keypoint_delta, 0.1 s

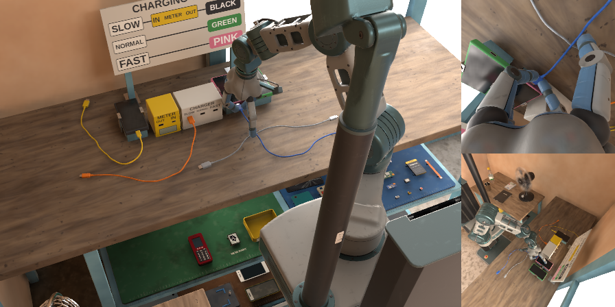R 32 1071 1168, -8 98 20, -93 0 -37, 6, tips 0 -12 156, 98 0 155, 0 13 157, -97 0 156. Base. Camera 1123, 0 74 68, 100 0 0

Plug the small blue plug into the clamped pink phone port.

R499499505493500500503500505t500523485i500500500m500466474 B500500500
